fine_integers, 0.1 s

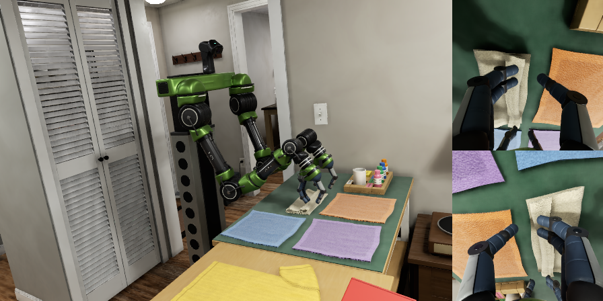R 580 -132 876, 0 0 -100, -100 9 0, 30, tips 0 -24 145, 12 23 146, -12 23 147. L 577 49 876, 0 0 -100, 100 0 0, 30, tips 0 24 145, 12 -23 147, -12 -23 147. Base. Camera 1072 -1461 1437, -54 81 -22, 84 53 -12
57985,-13221,87636,-21154,23186,-4,3010,0,-2425,14542,1151,2326,14648,-1151,2264,14670,57696,4870,87552,22177,22237,-16,3033,0,2427,14531,1152,-2304,14669,-1151,-2329,14654,0,0,0

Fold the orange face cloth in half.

58699,-12897,87612,-21150,23186,-4,2518,0,-2025,14442,1151,2076,14598,-1152,1914,14620,58481,5024,87457,22176,22236,-15,2499,0,2027,14481,1152,-1954,14618,-1152,-1979,14604,-10,0,0
